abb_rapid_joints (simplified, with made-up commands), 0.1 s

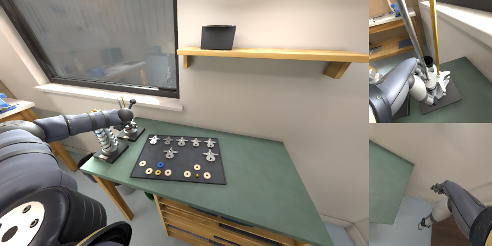R joints -13 121 20 110 99 -52 36, 515 -359 279, 0 0 -100, 100 0 0, 96, tips 15 -12 123, 21 106 124, 4 106 125, -13 107 122, -28 104 102. L joints 100 87 -116 94 -138 73 -43, 477 665 74, 44 14 -89, 27 -96 -2, 38, tips 15 -11 113, 15 -82 113, 6 -45 63, -10 -43 57, -22 -41 52. Torso joints 648. Base. Head 30 36. Camera 125 44 555, 69 41 -59, 51 -86 0
T_ROB_R: MoveAbsJ [-13.2,121.3,20.3,110.2,99.4,-52.1,36.0], v10, fine, tool0;
T_ROB_R: g_MoveTo 96.0;
T_ROB_R: Set_thumb [14.9,-12.0,123.1];
T_ROB_R: Set_index [21.1,105.6,124.2];
T_ROB_R: Set_middle [3.9,106.3,125.3];
T_ROB_R: Set_ring [-12.5,106.7,121.6];
T_ROB_R: Set_little [-28.2,104.4,102.2];
T_ROB_L: MoveAbsJ [99.7,86.5,-116.1,94.2,-138.5,73.2,-42.8], v10, fine, tool0;
T_ROB_L: g_MoveTo 38.0;
T_ROB_L: Set_thumb [14.7,-10.7,112.8];
T_ROB_L: Set_index [15.0,-82.1,112.6];
T_ROB_L: Set_middle [6.4,-45.4,63.3];
T_ROB_L: Set_ring [-9.7,-42.7,56.8];
T_ROB_L: Set_little [-21.9,-41.2,52.0];
Set_torso [648.1];
Set_base [0.0,0.0,0.0];
Set_head [30.4,36.3];

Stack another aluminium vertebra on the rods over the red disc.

T_ROB_L: MoveAbsJ [99.9,86.7,-115.8,94.6,-138.4,73.7,-43.1], v20, fine, tool0;
T_ROB_L: g_MoveTo 39.3;
T_ROB_L: Set_thumb [15.0,-9.7,115.4];
T_ROB_L: Set_index [14.9,-84.2,116.0];
T_ROB_L: Set_middle [6.4,-43.4,73.3];
T_ROB_L: Set_ring [-9.7,-40.7,62.8];
T_ROB_L: Set_little [-20.9,-39.2,57.0];
Set_head [30.3,36.3];
